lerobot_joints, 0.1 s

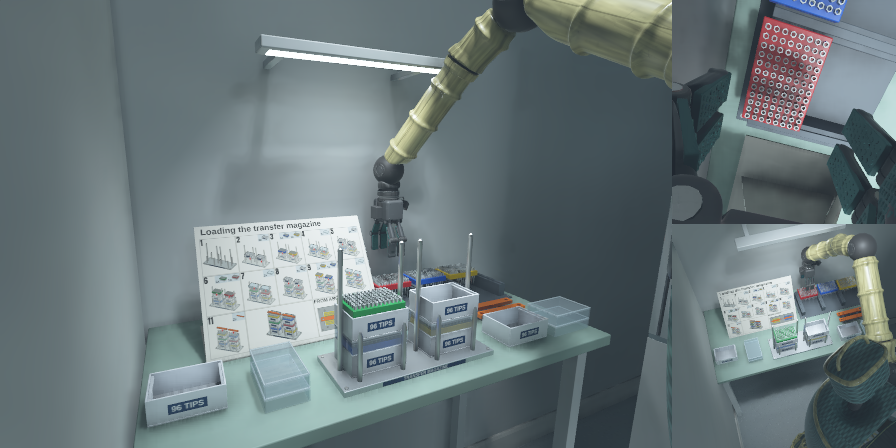R joints 129 25 -2 86 -21 -41 -70, 796 -493 153, -1 -1 -100, -91 42 0, 85. Torso joints 768. Base. Camera 216 389 423, 65 -74 -18, -75 -66 0
{"j1.pos": 128.5, "j2.pos": 25.1, "j3.pos": -2.5, "j4.pos": 86.5, "j5.pos": -21.2, "j6.pos": -41.2, "j7.pos": -70.3, "grip.pos": 75, "t1.pos": 767.7, "forward.pos": 0.0, "left.pos": 0.0, "turn_left.pos": 0.0}

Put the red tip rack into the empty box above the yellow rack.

{"j1.pos": 125.8, "j2.pos": 25.3, "j3.pos": -2.1, "j4.pos": 85.8, "j5.pos": -21.4, "j6.pos": -38.7, "j7.pos": -70.2, "grip.pos": 75, "t1.pos": 767.9, "forward.pos": 0.1, "left.pos": 0.0, "turn_left.pos": 0.0}
